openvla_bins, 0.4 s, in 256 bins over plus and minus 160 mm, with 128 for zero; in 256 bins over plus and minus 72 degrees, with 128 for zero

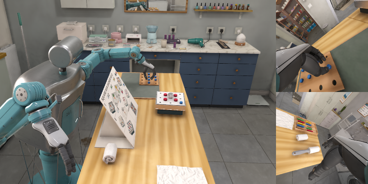R -235 207 741, -1 90 44, 71 32 -63, 96, tips 15 -12 123, 21 106 124, 4 106 125. L 82 -106 1801, -1 90 44, -98 7 -16, 22, tips 16 -28 124, 23 -66 126, 6 -66 125. Base. Camera 1588, 1 -90 -44

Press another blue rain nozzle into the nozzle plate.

128 128 128 128 128 128 255 128 128 128 128 128 128 128 128 128 128 131 130 128 128 128 59 128 128 128 128 128 128 128 128 128 128 128 128
